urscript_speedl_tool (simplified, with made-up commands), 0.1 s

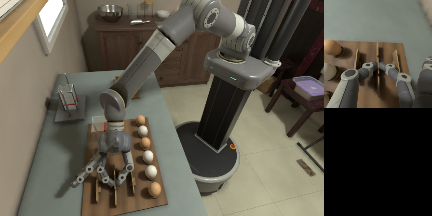R -118 634 312, 4 76 -65, -98 -8 -16, 0, tips 0 -13 176, 30 123 158, 0 11 178, -30 123 158. Base. Camera 676, 5 67 74, 100 -7 0

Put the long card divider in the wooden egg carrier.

speedl(in_tool([0.027, 0.003, -0.017, 0.00, 0.00, 0.00]), a=5)
rq_move(255)
set_thumb([0.000, 0.008, -0.011])
set_index([0.000, -0.045, 0.034])
set_middle([0.000, -0.020, -0.013])
set_ring([0.000, -0.045, 0.034])
set_base([0.000, 0.000, 0.00])
